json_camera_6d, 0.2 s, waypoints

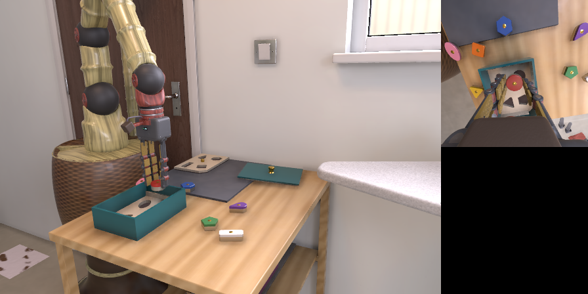R -179 90 973, 4 96 27, 79 14 -60, 40. Camera 436, -3 -96 -27
{"arm": {"position": [-0.179, 0.090, 0.973], "rotation": [0.615, -0.232, 0.753, 0.787, 0.138, -0.601], "gripper": 0.040}}

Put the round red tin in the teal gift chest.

{"arm": {"position": [-0.177, 0.090, 0.971], "rotation": [0.737, -0.206, 0.644, 0.675, 0.175, -0.717], "gripper": 0.034}}
